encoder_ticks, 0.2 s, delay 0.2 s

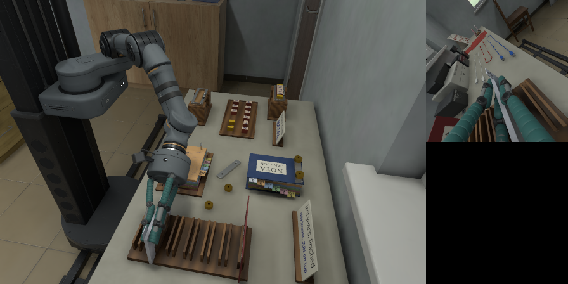R joints -49 96 68 69 -119 48 -59, 476 -488 92, -2 -91 -42, -100 2 0, 14. Torso joints 660. Base. Camera 664 -827 655, -12 77 -62, 99 17 2
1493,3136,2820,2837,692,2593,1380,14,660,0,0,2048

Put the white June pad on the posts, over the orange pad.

1474,3135,2721,2907,739,2603,1326,0,660,0,0,2048
